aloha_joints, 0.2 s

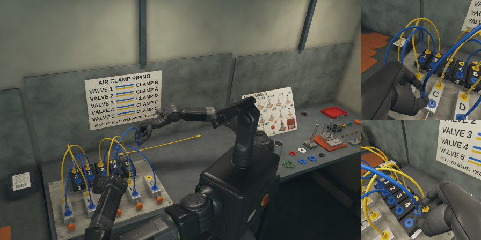R joints 82 42 -78 93 78 -46 60, 569 -71 216, -6 61 -79, 100 9 0, 1, tips 15 37 123, 16 61 125, 6 46 62, -10 43 56, -22 42 50. L joints 77 75 -79 130 50 -51 100, 454 211 198, 21 -58 -79, -94 -34 0, 2, tips 15 -35 124, 16 -59 126, 7 -45 62, -10 -43 55, -22 -42 50. Torso joints 335. Base. Camera -344 805 1110, 52 -68 -52, -77 -63 5
[1.343, 1.302, -1.384, 2.261, 0.872, -0.888, 1.750, 0.02, 0.015, -0.035, 0.124, 0.016, -0.059, 0.126, 0.007, -0.045, 0.062, -0.010, -0.043, 0.055, -0.022, -0.042, 0.050, 1.429, 0.741, -1.359, 1.629, 1.359, -0.796, 1.049, 0.02, 0.015, 0.037, 0.123, 0.016, 0.061, 0.125, 0.006, 0.046, 0.062, -0.010, 0.043, 0.056, -0.022, 0.042, 0.050, 0.335, 0.000, 0.000, 0.000]

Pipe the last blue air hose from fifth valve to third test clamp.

[1.305, 1.211, -1.477, 2.204, 0.702, -0.863, 1.844, 0.00, 0.015, -0.056, 0.116, 0.019, -0.039, 0.118, 0.007, -0.045, 0.063, -0.011, -0.043, 0.056, -0.021, -0.041, 0.051, 1.364, 0.681, -1.390, 1.584, 1.266, -0.734, 1.087, 0.00, 0.016, 0.050, 0.119, 0.018, 0.048, 0.121, 0.006, 0.046, 0.063, -0.011, 0.043, 0.056, -0.022, 0.042, 0.050, 0.334, 0.000, 0.000, 0.000]
